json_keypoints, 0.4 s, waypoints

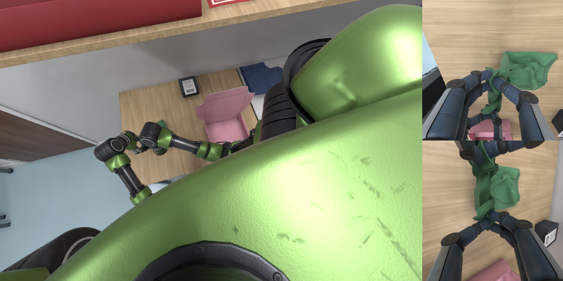R 424 62 925, 50 -7 -86, 82 -29 49, 0, tips 0 -12 143, 12 1 146, -12 0 145. L 459 161 925, -4 -11 -99, 91 -41 1, 0, tips 0 7 145, 12 -9 146, -12 -7 148. Base. Camera 75 -28 1670, 26 -18 -95, -56 -83 0
{"right": {"points": [364.1, 69.5, 1028.5, 415.6, 64.6, 919.8, 432.0, 58.8, 929.6], "thumb": [0.0, -11.7, 143.2], "index": [11.5, 1.0, 145.7], "middle": [-11.5, 0.4, 145.0]}, "left": {"points": [463.5, 174.6, 1044.5, 467.6, 156.9, 925.5, 449.4, 165.2, 925.3], "thumb": [0.0, 7.3, 145.4], "index": [11.5, -8.8, 146.3], "middle": [-11.5, -7.2, 147.7]}, "base": [0.0, 0.0, 0.000]}

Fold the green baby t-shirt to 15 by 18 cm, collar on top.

{"right": {"points": [406.3, 55.0, 1033.6, 459.3, 49.4, 925.6, 476.0, 43.5, 936.0], "thumb": [0.0, 8.2, 132.4], "index": [11.5, -16.4, 135.1], "middle": [-11.5, -15.8, 135.7]}, "left": {"points": [510.2, 158.6, 1050.3, 510.9, 141.8, 931.1, 492.7, 150.1, 931.5], "thumb": [0.0, -17.6, 130.8], "index": [11.5, 10.1, 136.9], "middle": [-11.5, 15.7, 136.0]}}
